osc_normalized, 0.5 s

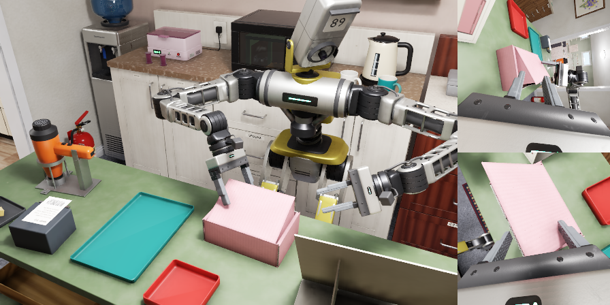R 496 -48 109, 29 49 -82, 94 -32 14, 94. L 505 184 164, 36 -88 -33, -36 -45 82, 36. Base. Camera 1337 323 770, -78 -37 -50, -42 91 -2

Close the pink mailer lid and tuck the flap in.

[-0.044, 0.011, -0.069, 0.016, 0.241, 0.006, -0.97, 0.000, 0.000, 0.000, 0.000, 0.000, 0.000, 0.34, 0.000, 0.000, 0.000]
